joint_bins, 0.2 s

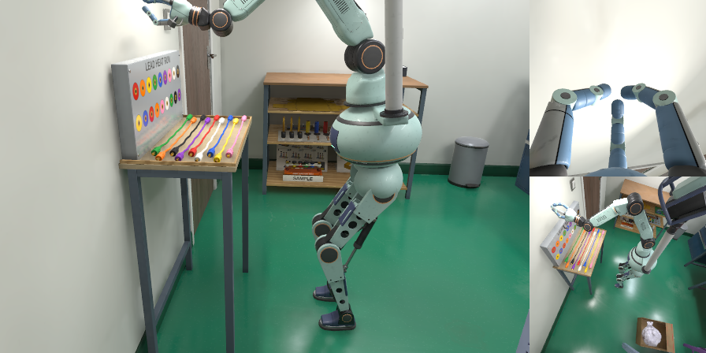R joints -15 24 99 19 -57 -11, 720 115 1294, 97 -4 24, -24 -10 97, 15, tips 0 -19 145, 12 7 143, -12 7 143. Torso joints 284. Base. Camera 273 1530 1245, 4 -93 -36, -100 -4 1

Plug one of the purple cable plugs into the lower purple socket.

132 134 123 160 115 134 53 128 128 128 128 128 128 128 128 128 128 128 128 128
